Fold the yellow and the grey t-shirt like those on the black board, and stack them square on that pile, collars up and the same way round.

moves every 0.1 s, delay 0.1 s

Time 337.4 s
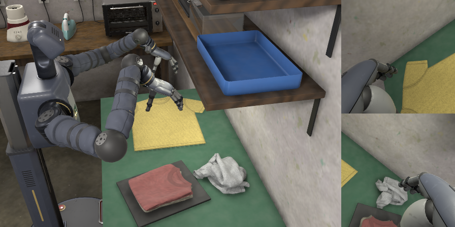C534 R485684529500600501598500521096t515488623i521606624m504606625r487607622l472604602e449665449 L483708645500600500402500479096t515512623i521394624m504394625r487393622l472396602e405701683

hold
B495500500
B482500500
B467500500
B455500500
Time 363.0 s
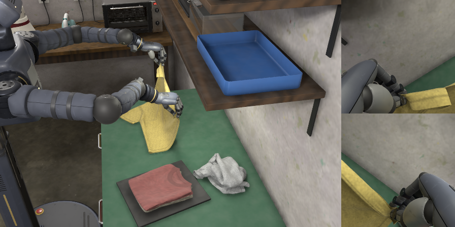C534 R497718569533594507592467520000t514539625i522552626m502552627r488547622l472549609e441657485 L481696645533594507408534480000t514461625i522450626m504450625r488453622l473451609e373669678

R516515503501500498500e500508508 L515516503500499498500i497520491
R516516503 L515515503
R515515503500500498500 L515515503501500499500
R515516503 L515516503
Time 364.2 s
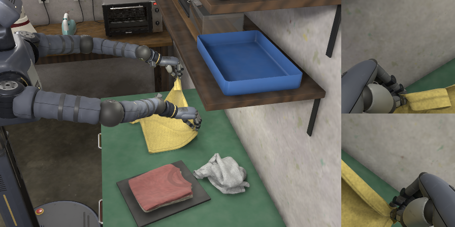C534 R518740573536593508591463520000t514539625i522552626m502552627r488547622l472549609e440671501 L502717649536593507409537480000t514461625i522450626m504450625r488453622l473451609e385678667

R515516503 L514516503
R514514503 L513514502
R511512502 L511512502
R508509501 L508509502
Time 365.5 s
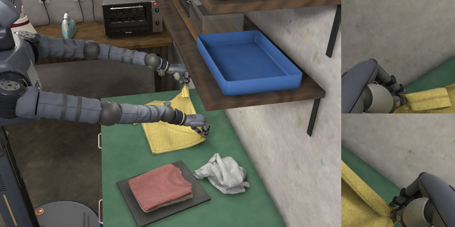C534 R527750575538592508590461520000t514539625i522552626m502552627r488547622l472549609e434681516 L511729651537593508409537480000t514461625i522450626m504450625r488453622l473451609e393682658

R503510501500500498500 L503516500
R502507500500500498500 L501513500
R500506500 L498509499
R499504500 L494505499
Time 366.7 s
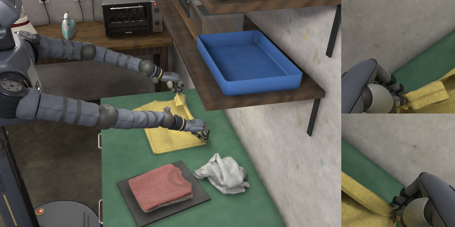C534 R527756575539591509589460520000t514539625i522552626m502552627r488547622l472549609e430688520 L499740649528596506407529480000t514461625i522450626m504450625r488453622l473451609e386686662

R498500500 L487511497499500503500
R497500500 L487511497499500503500
L488511497499500503500
R498500499 L489511497499500503500
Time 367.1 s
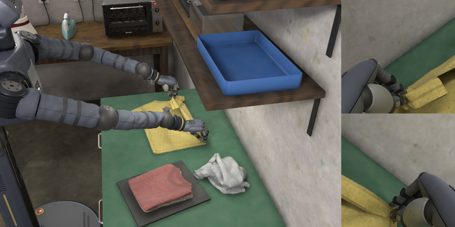C534 R526757575539592509590460520000t514539625i522552626m502552627r488547622l472549609e430689518 L493745647524597505405525479000t514461625i522450626m504450625r488453622l473451609e383687664

R498501499 L489512497500500503500
R498501499 L490513497500500504500
L491514497499500504500
R498500500 L491514498499500503500
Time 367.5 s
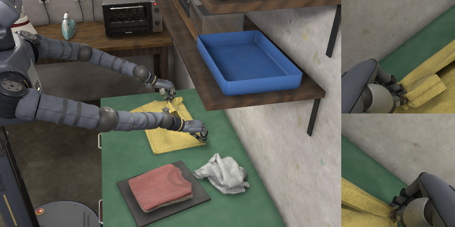C534 R525757575539592509590460520000t514539625i522552626m502552627r488547622l472549609e431689517 L489750646519598504404520479000t514461625i522450626m504450625r488453622l473451609e381689665

L492513499499500503500
R498500499 L494511499500500503500
L496509499
R499500499 L498506499500500501500
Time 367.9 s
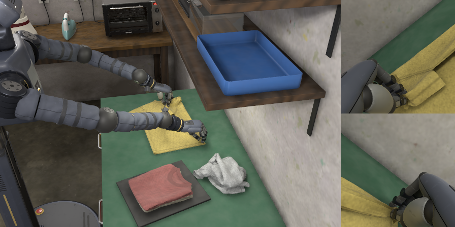C534 R525757575539592509590460520000t514539625i522552626m502552627r488547622l472549609e431689515 L485756645515599503403515479000t514461625i522450626m504450625r488453622l473451609e381690664

L499503499
hold
hold
hold
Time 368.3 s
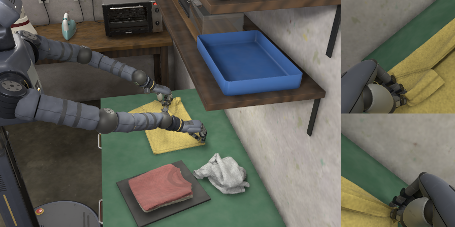C534 R524757575539592509590460520000t514539625i522552626m502552627r488547622l472549609e431689515 L485758645514599503403514479000t514461625i522450626m504450625r488453622l473451609e381691664

Rt505534484i497479490m503489494 Lt505465483i497519491r500499500l499499500
Rt504520492i498490496m502499497r499508501l498507501 Lt503479491i499505498m500498499r499492501l497492501
Rt502494499i499511500m501513499r499523502l498520502 Lt501505498i499487500m499486500r499482501l498478501
R500500500t501477500i499521500m500522499r500527500l500526500 Lt501522500i500477501m499474502r499475500l500471500
Rt501473500i499524498m501519499 Lt501528500i499474498m500477500r500481499l502478499
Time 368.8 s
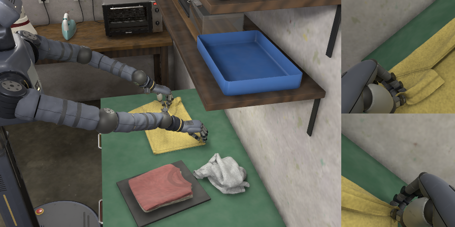C534 R524757575539592509590460520005t514538624i521558627m504560626r486562624l470562611e431689515 L485758645514599503403514479003t514460623i521444626m504442625r487441623l470437611e381691664

Rm500514499r501507498 Lt500521500i500483499m500486500r501491499
Rt500493500i500507499r500505499l501506499 Lt500508499m500495499r501492499l501496499
Rm500503500 Lt500501500
Ri500499500 Lr500496500
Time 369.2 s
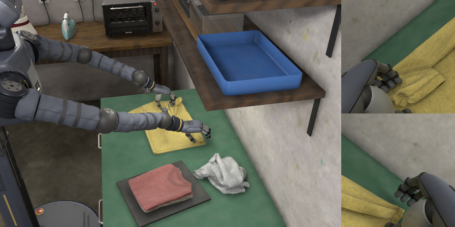C534 R524757575539592509590460520048t515515624i521579625m504578625r487576622l472578609e431689515 L485758645514599503403514479047t515485624i521422625m504423625r487424622l472420609e381691664

hold
hold
R499499500t500501500
hold
R498499500
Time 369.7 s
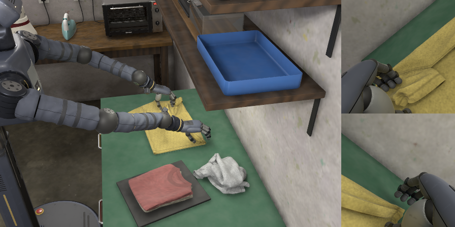C534 R524757575539592509590460520047t515516625i521578625m504578625r487578622l472580609e431689514 L485758645514599503403514479047t515485624i521422625m504422625r487422622l472420609e381691664

R498499499
R498498499499500501500 L499499500499500501500
R498497499499500502500 L498497500499500502500
R498497499 L498496500500500502500
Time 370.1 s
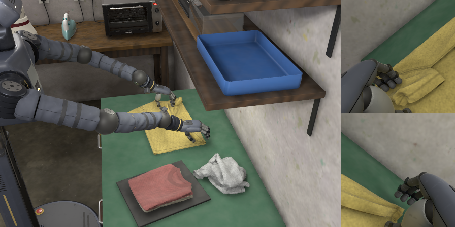C534 R523756575538592508590461520047t515516625i521578625m504578625r487578622l472580609e432688513 L484757645513599502403513478047t515485624i521422625m504422625r487422622l472420609e381691664

R498496500500500501500 L498496499500501502500
R498495500500500501500 L498496499500501503500
R498494499500500502500 L498495500499500503500
R497492499500500503500 L498493499499500502500
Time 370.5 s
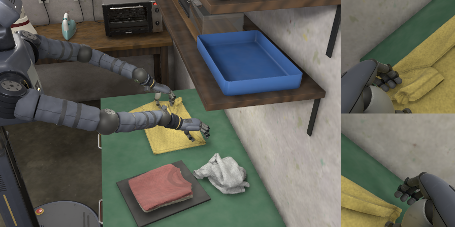C534 R522755574536593508591463520047t515516625i521578625m504578625r487578622l472580609e433687511 L483756645509600502403509479047t515485624i521422625m504422625r487422622l472420609e381689665

R497488499499500503500 L498491499500500502500
R494481498499500504500 L496485500500500502500
R490476495499500506500 L494478500499500502500
R483473492498500508500 L491471498499500502500e496486511
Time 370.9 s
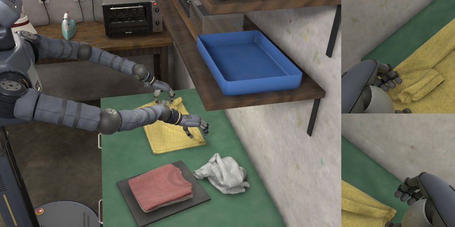C534 R520748574531595507593469520047t515516625i521578625m504578625r487578622l472580609e435684506 L482751645506600501402506479047t515485624i521422625m504422625r487422622l472420609e381687666

R475473490498500509500e508478471 L486469496500500503500e494483513
R469479488498500509500e505482469 L482474496500500504500
R468487488498500508500e503487474 L481482496499500504500
R480494493499500505500 L489491498
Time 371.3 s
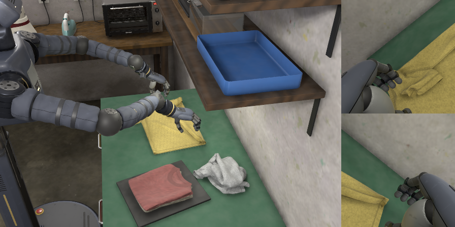C534 R508738569519598504596481521047t515516625i521578625m504578625r487578622l472580609e439676494 L475739643502600501402502479047t515485624i521422625m504422625r487422622l472420609e378681671

hold
hold
L500501500
hold
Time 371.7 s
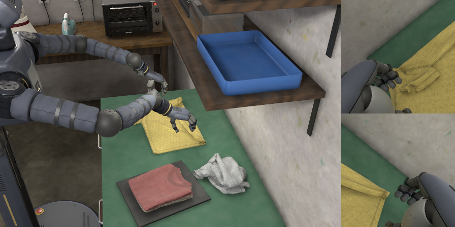C534 R505738568516599503596484521047t515516625i521578625m504578625r487578622l472580609e439674490 L473737643500600500402500479047t515485624i521422625m504422625r487422622l472420609e377680673

B502500500
B510500500
B525500500
R503502500500500501500 B538500500
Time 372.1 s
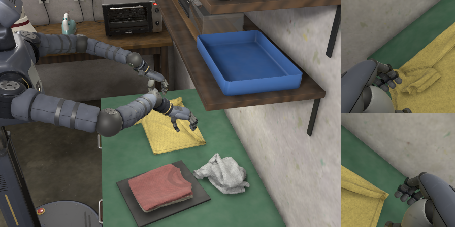C534 R507737568516599503596483521047t515516625i521578625m504578625r487578622l472580609e441674490 L475737643501600500402501479047t515485624i521422625m504422625r487422622l472420609e378680673

L506504501 B544500501
B541500501
R499500500 B531500500
B515500500
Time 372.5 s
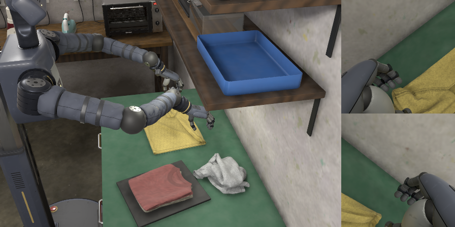C534 R527738572515599503597485521047t515516625i521578625m504578625r487578622l472580609e458674494 L495738647500600500402500479047t515485624i521422625m504422625r487422622l472420609e395680677

hold
hold
hold
hold
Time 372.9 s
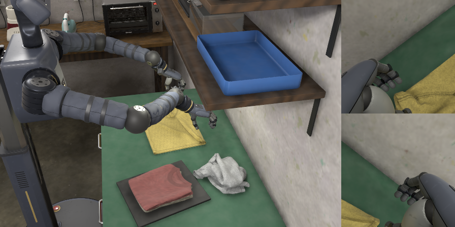C534 R527737572516599503596484521047t515516625i521578625m504578625r487578622l472580609e462673494 L495737648501600500402501479047t515485624i521422625m504422625r487422622l472420609e398680678

L506504500500500501500
hold
hold
L496497500
